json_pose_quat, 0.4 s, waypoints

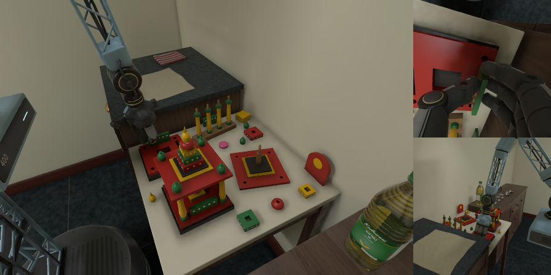R 507 134 836, 7 16 -98, -26 95 14, 5, tips 0 -14 176, 30 6 176, 0 15 179, -30 10 178. Base. Camera 504 -579 1364, 24 74 -63, 93 -36 -7
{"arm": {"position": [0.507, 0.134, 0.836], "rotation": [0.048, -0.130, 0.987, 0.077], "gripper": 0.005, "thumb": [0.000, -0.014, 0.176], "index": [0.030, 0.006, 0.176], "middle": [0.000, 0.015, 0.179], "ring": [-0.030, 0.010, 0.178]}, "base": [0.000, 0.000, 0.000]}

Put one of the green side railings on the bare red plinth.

{"arm": {"position": [0.507, 0.134, 0.831], "rotation": [0.049, -0.130, 0.987, 0.077], "gripper": 0.000, "thumb": [0.000, -0.005, 0.172], "middle": [0.000, 0.005, 0.176], "ring": [-0.030, 0.007, 0.176]}}
